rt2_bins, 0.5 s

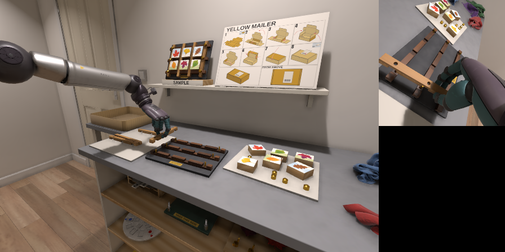R 689 24 907, 2 0 -100, 28 -96 0, 11, tips 16 32 124, 24 59 126, 7 59 125, -10 43 56, -22 42 51. Base. Camera 260 -518 1153, 71 64 -30, 66 -75 -1

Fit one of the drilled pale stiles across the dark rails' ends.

0 128 125 116 128 128 121 255 128 128 128 128 128 128 128 128 128 128 128 128 128 128 128 128 128 128
